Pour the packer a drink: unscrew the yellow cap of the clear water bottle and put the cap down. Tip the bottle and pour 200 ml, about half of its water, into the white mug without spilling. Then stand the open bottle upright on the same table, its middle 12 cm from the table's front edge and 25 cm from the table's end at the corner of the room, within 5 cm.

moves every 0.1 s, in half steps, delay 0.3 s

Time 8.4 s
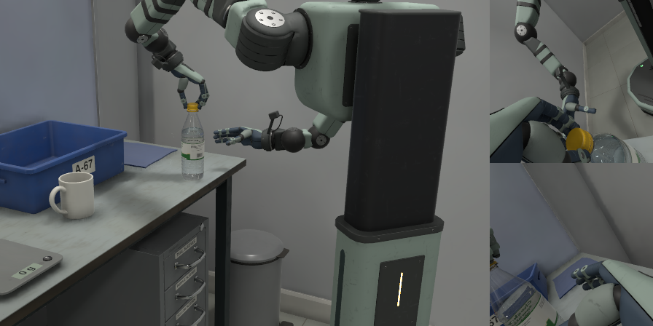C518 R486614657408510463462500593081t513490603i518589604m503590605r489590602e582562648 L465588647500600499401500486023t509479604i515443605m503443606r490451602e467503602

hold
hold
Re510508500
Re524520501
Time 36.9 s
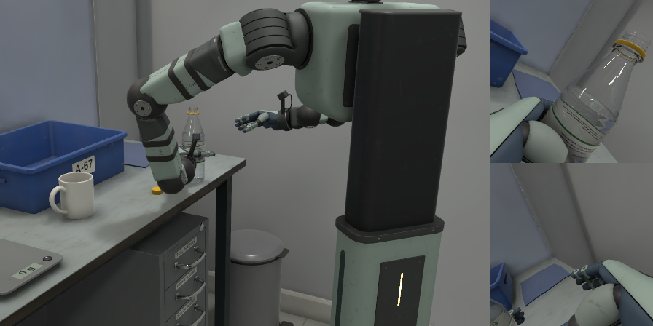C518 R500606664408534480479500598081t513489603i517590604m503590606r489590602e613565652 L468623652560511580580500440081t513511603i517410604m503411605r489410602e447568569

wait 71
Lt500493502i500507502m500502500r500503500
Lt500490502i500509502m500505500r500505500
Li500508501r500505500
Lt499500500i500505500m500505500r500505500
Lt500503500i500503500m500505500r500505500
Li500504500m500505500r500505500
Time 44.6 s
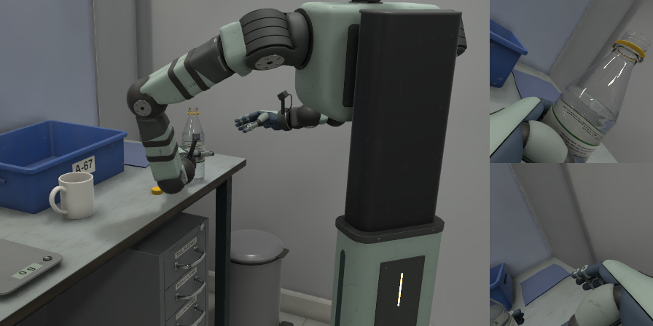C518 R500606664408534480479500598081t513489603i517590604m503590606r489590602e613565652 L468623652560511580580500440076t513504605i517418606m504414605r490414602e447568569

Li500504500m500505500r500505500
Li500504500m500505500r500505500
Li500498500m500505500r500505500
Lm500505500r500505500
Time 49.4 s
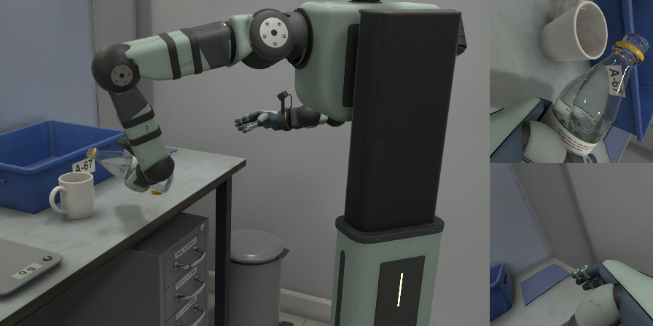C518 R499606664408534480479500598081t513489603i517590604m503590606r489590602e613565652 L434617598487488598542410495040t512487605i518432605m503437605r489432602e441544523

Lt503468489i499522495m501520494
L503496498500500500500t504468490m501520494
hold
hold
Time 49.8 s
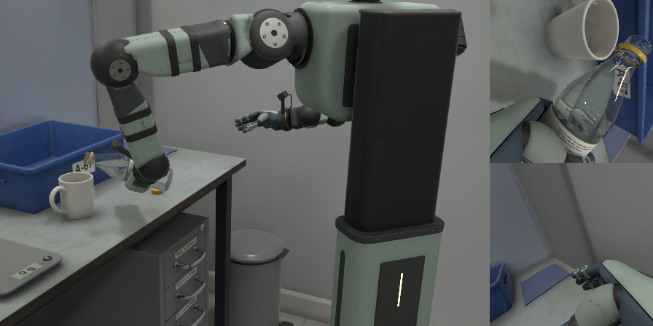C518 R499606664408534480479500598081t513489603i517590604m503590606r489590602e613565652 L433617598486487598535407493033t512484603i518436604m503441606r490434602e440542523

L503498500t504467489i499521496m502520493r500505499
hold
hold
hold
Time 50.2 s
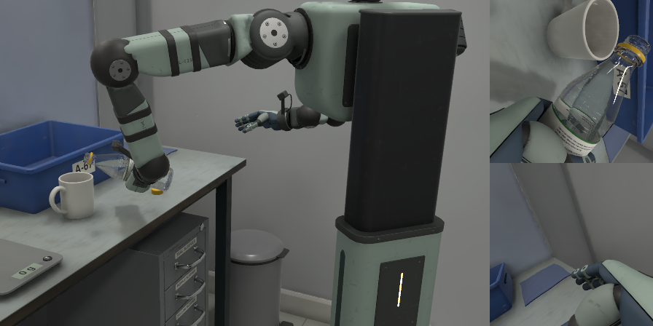C518 R499606664408534480479500598081t513489603i517590604m503590606r489590602e613565652 L433617598486487598535407493033t513485603i517437604m502442606r490434602e440542523

hold
hold
hold
hold
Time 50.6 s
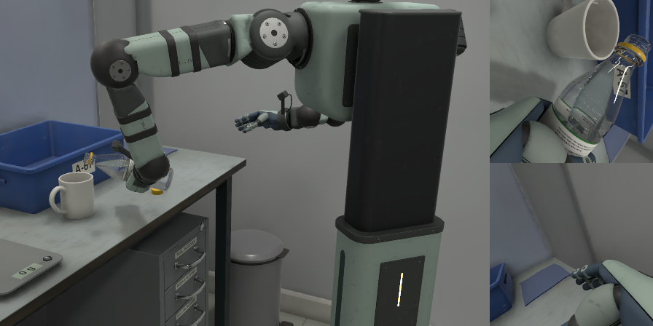C518 R499606664408534480479500598081t513489603i517590604m503590606r489590602e613565652 L433617598486487598535407493032t513485603i517437604m503443607r490435602e440542523

hold
hold
hold
L503494498502500493500
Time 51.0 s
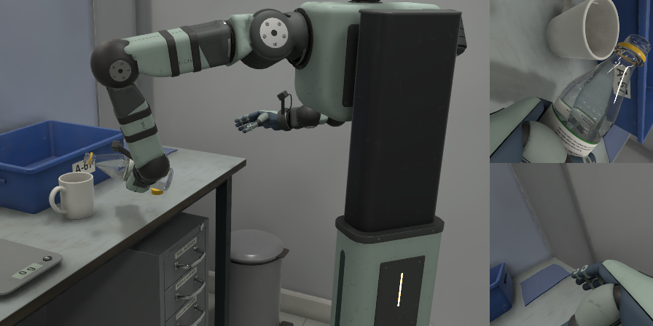C518 R499606664408534480479500598081t513489603i517590604m503590606r489590602e613565652 L433617598486487598535407493032t513485603i517437604m503443607r490435602e440542523

L505492496504500489500
L505490496503500488500
L503490498503500488500
L504490499503500488500
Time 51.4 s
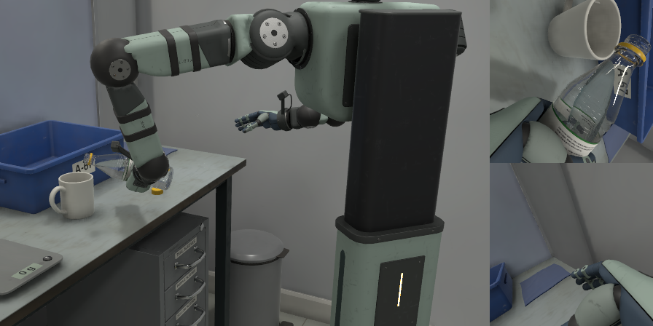C518 R499606664408534480479500598081t513489603i517590604m503590606r489590602e613565652 L433617598485486598531405491032t513485603i517437604m503443607r490435602e440541524

L504488499503500488500
L503488498503500490500
L503490498502500493500
L504490499502500493500
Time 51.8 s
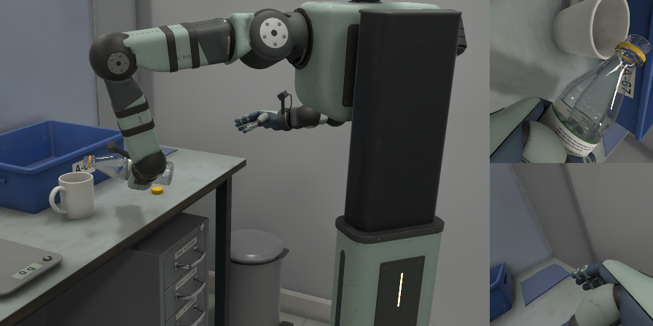C518 R499606664408534480479500598081t513489603i517590604m503590606r489590602e613565652 L434615598484485598522403489032t513485603i517437604m504443607r490435602e440538524

L503490500502500493500
L502490499502500493500
L503490498502500493500
L503490498501500494500
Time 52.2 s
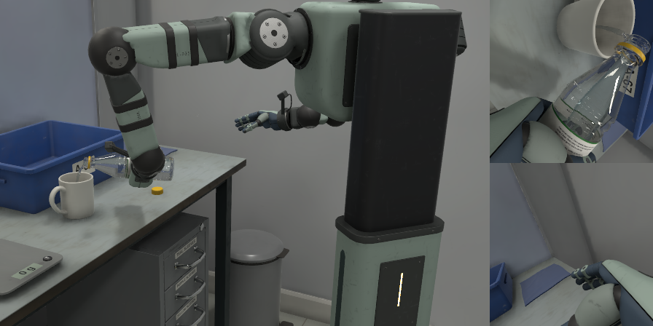C518 R499606664408534480479500598081t513489603i517590604m503590606r489590602e613565652 L434614598483484597516402487032t513485603i517437604m504443607r490435602e439536525

L503492500501500494500
L503492500502500493500
L502490499502500493500
L502490499501500494500
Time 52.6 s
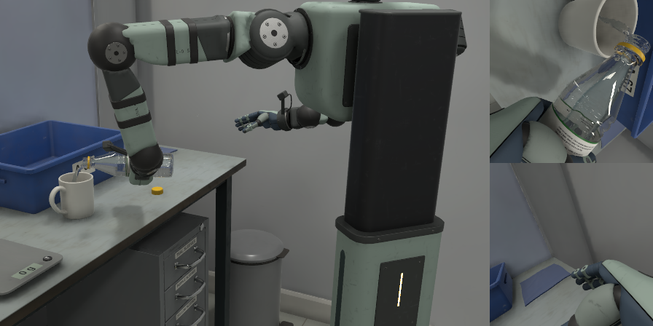C518 R499606664408534480479500598081t513489603i517590604m503590606r489590602e613565652 L434612597482484597512402486032t514485603i517437604m504444607r490435602e439534525

L503490498501502494500
hold
hold
hold
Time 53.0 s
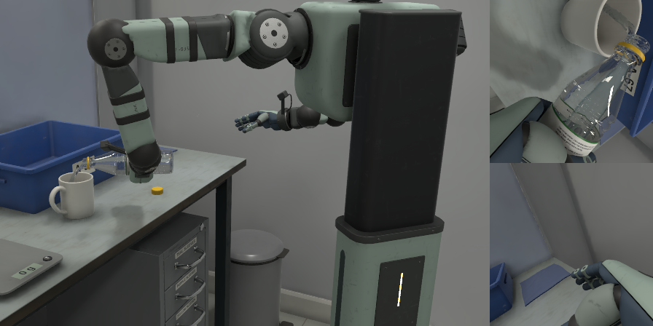C518 R499606664408534480479500598081t513489603i517590604m503590606r489590602e613565652 L434611597482483597507402484032t514485603i517437604m504444607r490436602e439533526

hold
hold
hold
L503496500
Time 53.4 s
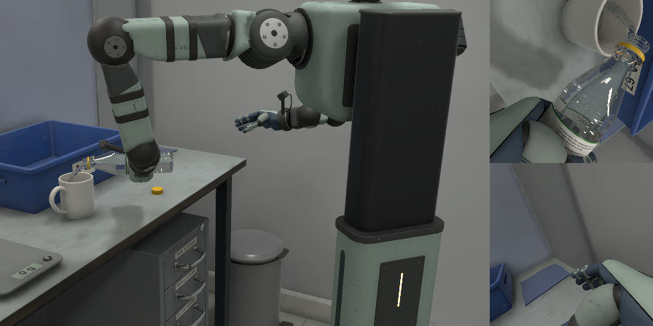C518 R499606664408534480479500598081t513489603i517590604m503590606r489590602e613565652 L434611597482483597506402484032t514485603i517437604m504444607r490436602e439532526

hold
hold
hold
hold
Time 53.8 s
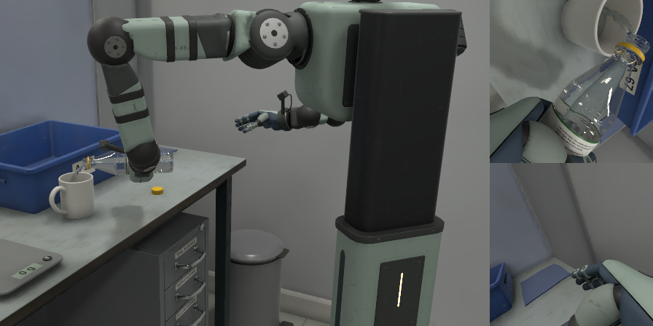C518 R499606664408534480479500598081t513489603i517590604m503590606r489590602e613565652 L434611597482483597506401484032t514485603i517437604m504444607r490436602e439532526

L502496499502500499500
L502494499502500496500
hold
hold
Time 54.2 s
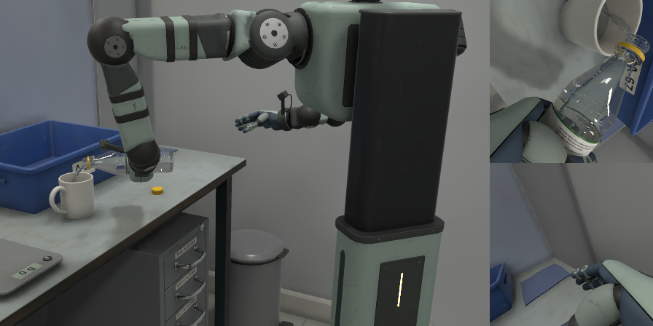C518 R499606664408534480479500598081t513489603i517590604m503590606r489590602e613565652 L434611597482483597506402484032t514485603i517437604m504444607r490436602e439532526

hold
hold
hold
hold
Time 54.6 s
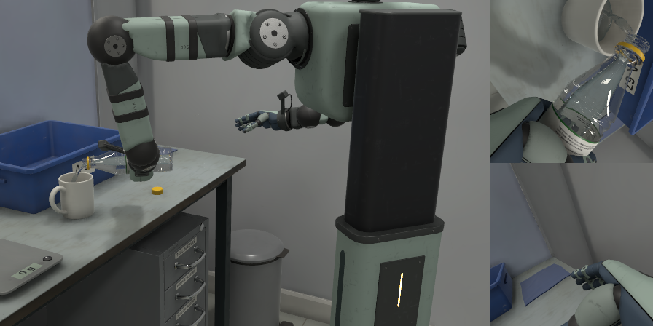C518 R499606664408534480479500598081t513489603i517590604m503590606r489590602e613565652 L433610597482482597505402483032t514485603i517437604m504444607r490436602e439532526

hold
hold
hold
hold
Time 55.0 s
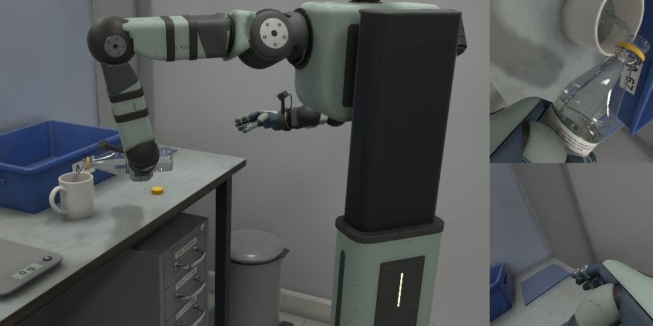C518 R499606664408534480479500598081t513489603i517590604m503590606r489590602e613565652 L433610597482482597505402483032t514486603i517437604m504444607r490436602e439532526

hold
hold
hold
hold
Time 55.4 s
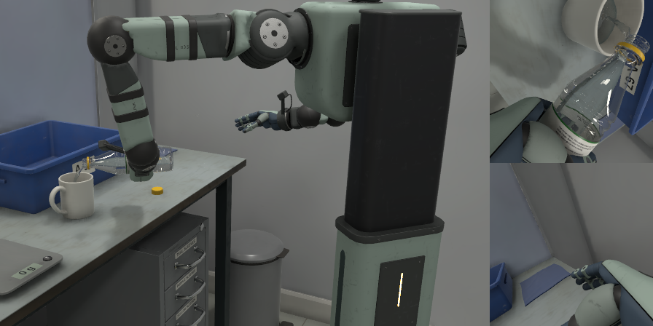C518 R500606664408534480479500598081t513489603i517590604m503590606r489590602e613565652 L433610597482482597505402483032t514486603i517437604m504444607r490436602e439532526

hold
hold
hold
hold
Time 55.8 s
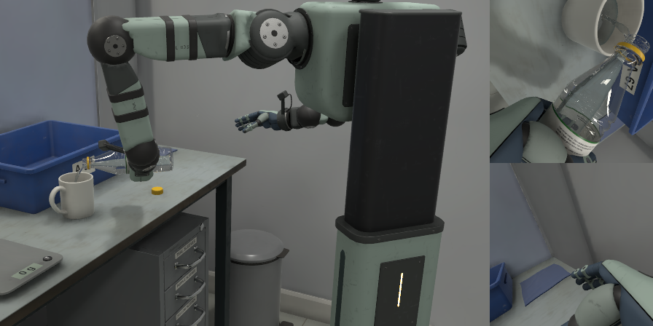C518 R500606664408534480479500598081t513489603i517590604m503590606r489590602e613565652 L433610597482483597505402483032t514486603i517437604m504444607r490436602e439532526

hold
hold
hold
hold
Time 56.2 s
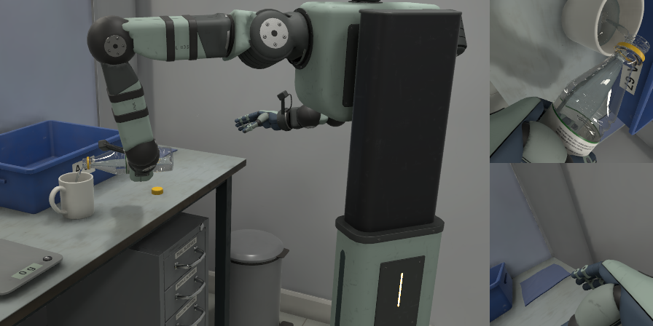C518 R500606664408534480479500598081t513489603i517590604m503590606r489590602e613565652 L433610597482483597505402483032t514486603i517437604m504444607r490436602e439532526

hold
hold
hold
hold
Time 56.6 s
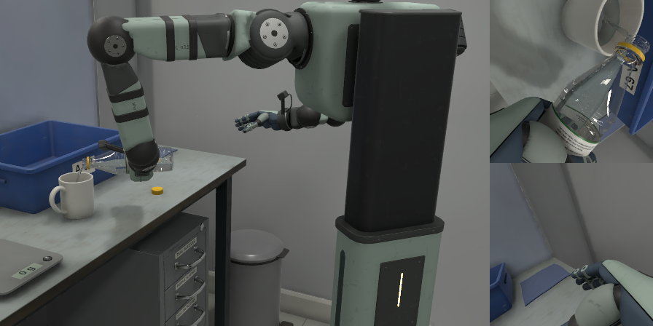C518 R500606664408534480479500598081t513489603i517590604m503590606r489590602e613565652 L433610597482483597505402483032t514486603i517437604m504444607r490436602e439532526

L503500498498500504500
L504504499497500510500
L503510500496498514500
L502514499495498517500
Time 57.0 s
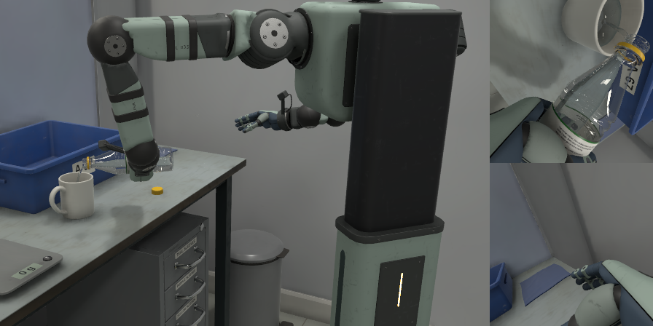C518 R500606664408534480479500598081t513489603i517590604m503590606r489590602e613565652 L433610597482483597505402483032t514486603i517438604m504444607r490436602e439532526

L502516499495500519500
L502516499493500521500
L502514499493500523500
L503510498491500525500
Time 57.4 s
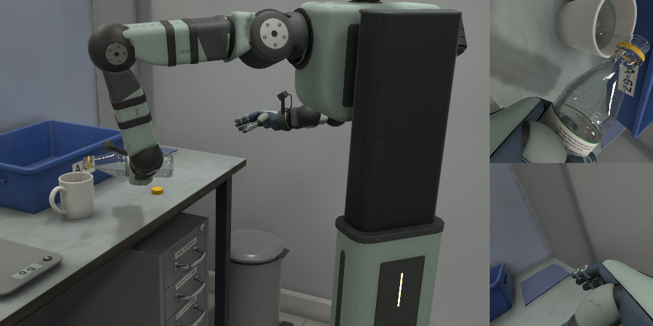C518 R500606664408534480479500598081t513489603i517590604m503590606r489590602e613565652 L434614597484484597518402487032t514486603i517438604m504444607r490436602e439537525

L502508499491500527500
L502506499493500526500
L507500499493500523500
L511492501492500522500
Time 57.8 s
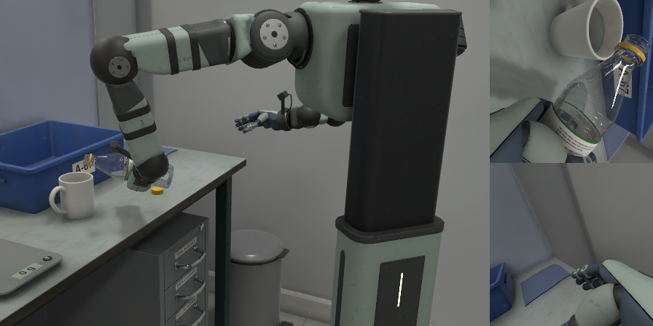C518 R500606664408534480479500598081t513489603i517590604m503590606r489590602e613565652 L433617597486487598536407493032t514486603i517438604m504444607r490436602e440542523

L511490501494500518500
L508490501496500514500
L506494501499500508500
hold
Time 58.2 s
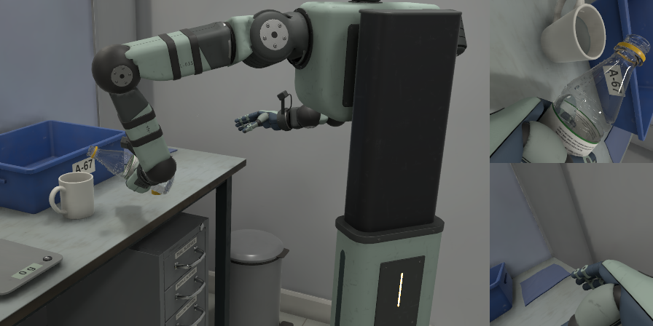C518 R500606664408534480479500598081t513489603i517590604m503590606r489590602e613565652 L435617598488490599550414497032t514486603i517438604m504444607r490436602e441545523

hold
hold
hold
hold
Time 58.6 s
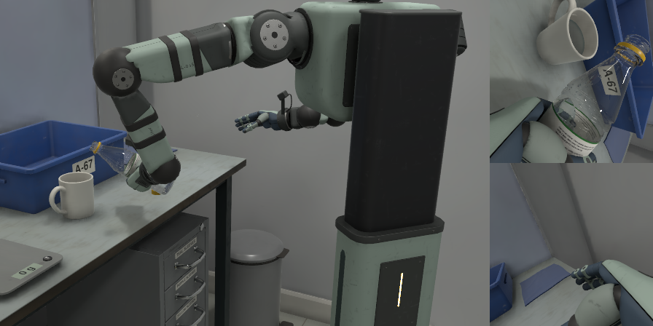C518 R499606664408534480479500598081t513489603i517590604m503590606r489590602e613565652 L435616598489490599554416498032t514486603i517438604m504444607r490436602e441546523

hold
hold
L506492501498500507500
L508486504494500518500
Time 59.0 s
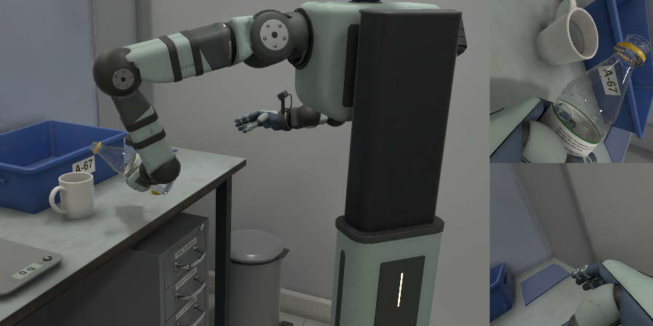C518 R500606664408534480479500598081t513489603i517590604m503590606r489590602e613565652 L435616598489490599554416498032t514486603i517438604m504444607r490436602e441546523

L509484505491498527500
L512482506490498536500
L514484504488500540500
L512488503487500541500
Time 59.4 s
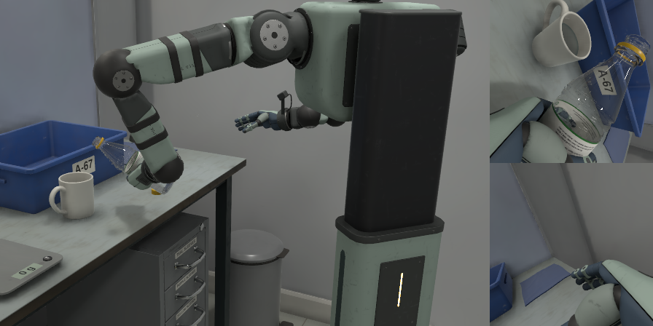C518 R499606664408534480479500598081t513489603i517590604m503590606r489590602e613565652 L436615599489492599561421500032t514486603i517438604m504444607r490436602e441546523

L511490501486500544500
L510492503488500546500e524550491
L506496501486500544500t503465489i500521495r500505500e527548486
L503498498486500544500e529544482
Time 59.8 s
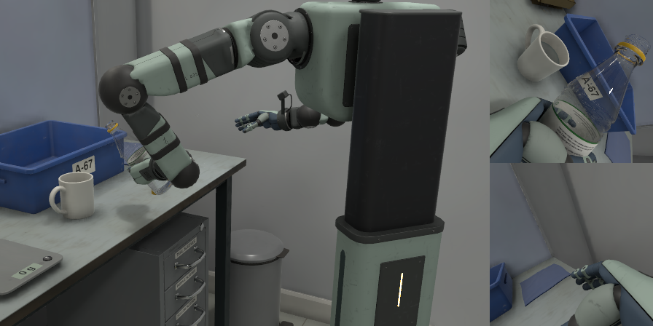C518 R500606664408534480479500598081t513489603i517590604m503590606r489590602e613565652 L438613600490499600582443507032t514486603i517438604m504444606r490436602e444554522

L500498500486500544500e529540485
L496500508488504543500
L503500539491514537500
L510500571495524529500
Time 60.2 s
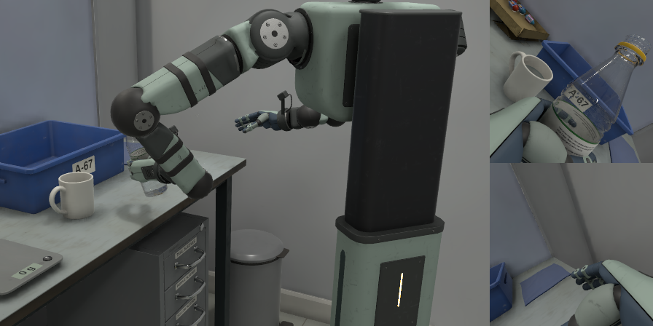C518 R500606664408534480479500598081t513489603i517590604m503590606r489590602e613565652 L439613600490507599597478512032t514486603i518438604m504444606r490436602e451566518

L518500596497532515500e495516529
L523498609498536507500e487508538
L527496614498538501500
L527496614500538500500
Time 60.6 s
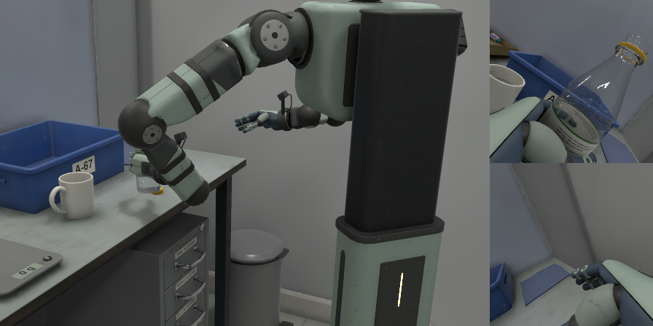C518 R499606664408534480479500598081t513489603i517590604m503590606r489590602e613565652 L440613611501509600600499500032t514486603i518438604m504444606r490437602e452570521

L527498614499538498500
L526498613499538498500
L523500607500536500500r500505499e505522565
L522508598502532499500
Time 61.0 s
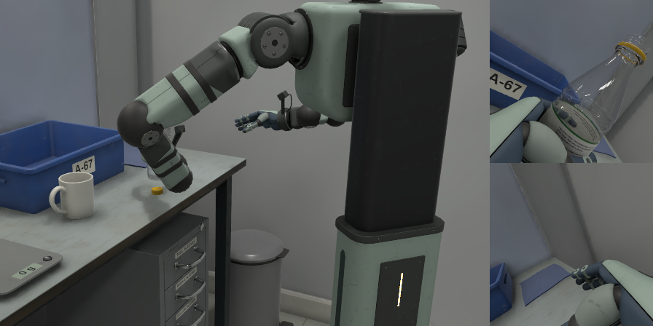C518 R499606664408534480479500598081t513489603i517590604m503590606r489590602e613565652 L447614639531510595595500469032t514486603i518438604m504444606r490437602e449573534

L516520569503522498500
L511530540505514496500
L508534517503506495500
L505530503503502495500
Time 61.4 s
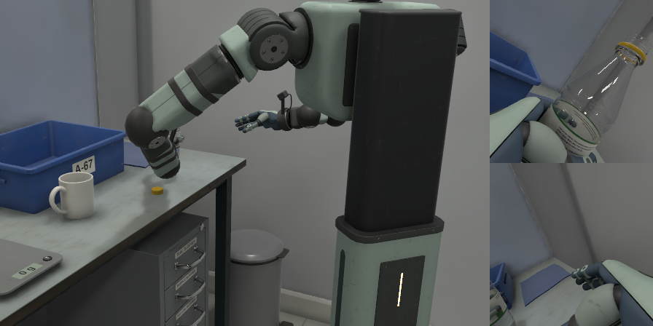C518 R500606664408534480479500598081t513489603i517590604m503590606r489590602e613565652 L451616660551508586586500449032t514486603i518438604m504444606r489437602e452579547

L503516498503500498500
hold
L502498499
hold
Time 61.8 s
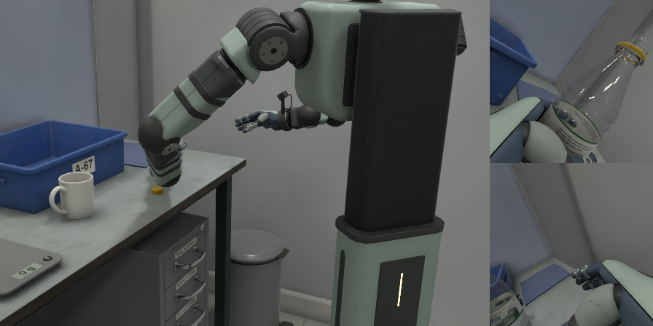C518 R500606664408534480479500598081t513489603i517590604m503590606r489590602e613565652 L452622662554504584584499446032t514486603i518438604m504444606r489437602e456583552

Lt502473493i499515497m500513495r501504499
Lt500491499i500505500m500505499r500501500
Lt501500500i501500500m501500500r500499500
Lt500499500i500499500m501499500
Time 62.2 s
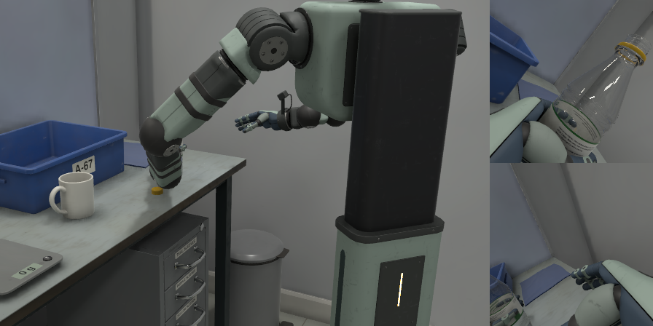C518 R500606664408534480479500598081t513489603i517590604m503590606r489590602e613565652 L452622662554503584584499446032t514486603i518438604m504444606r489437602e456584552

Lt500499500r500499500
Lt500499500i500501500m500500499r500499500
Lt500501500i500499500m500499499r500497500
Lt500505501i500495501m500494499r500493500
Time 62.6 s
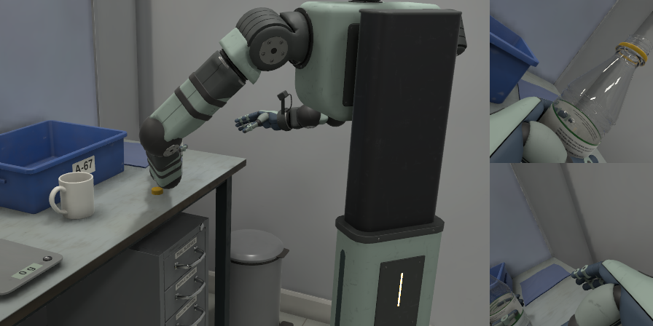C518 R500606664408534480479500598081t513489603i517590604m503590606r489590602e613565652 L452622662554503584584499446039t514490603i518435604m504441607r489435602e456584552

Lt500509501i500490501m500488498r500491500
Lt500513501i500486501m500483498r500490500
Lt500515499i500485499m500483499r500490500
Lt500511499i500484497m500486500r500490500
